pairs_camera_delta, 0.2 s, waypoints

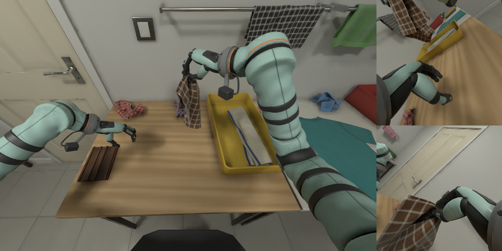R 0 -138 390, -43 27 86, -61 -79 -6, 0, tips 14 35 103, 17 47 105, 5 44 104. L -234 62 509, 10 67 73, -88 40 -24, 44, tips 13 -11 105, 18 -67 105, 3 -67 106. Base. Head 0 40. Camera 559, 0 -67 -74

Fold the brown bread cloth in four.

R: position x=-10 y=-1 z=-5 rotation rx=+0.0 ry=+2.8 rz=+3.8 grip=+1 thumb thumb_x=+4 thumb_y=+30 thumb_z=-17 index index_x=-1 index_y=-22 index_z=-11 middle middle_x=-1 middle_y=-9 middle_z=-5 | L: position x=+6 y=-11 z=-6 rotation rx=-2.1 ry=+6.5 rz=-13.4 grip=-2 thumb thumb_x=+0 thumb_y=-1 thumb_z=+0 index index_x=+0 index_y=+1 index_z=+0 middle middle_x=+0 middle_y=+0 middle_z=+0 | base forward=+0 left=+0 turn_left=+0.0 | head pan=+0.0 tilt=+0.4
